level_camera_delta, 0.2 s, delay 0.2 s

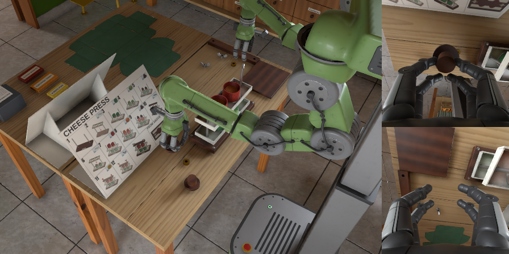R 225 1023 1284, 0 100 -1, -42 -1 -91, 50, tips 19 -33 147, 18 33 146, -18 33 147, -18 -33 146. L -50 1025 796, -1 100 -1, 52 1 86, 29, tips 18 23 146, 18 -22 146, -18 -12 144, -18 11 144. Base. Camera 1203, 0 76 65, 100 0 0

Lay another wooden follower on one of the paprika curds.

R561556559502518500499t500500500i500499500m500499499r500501500 L533473612501518499485t500495498i500509497m500500500r500500500 B500500500
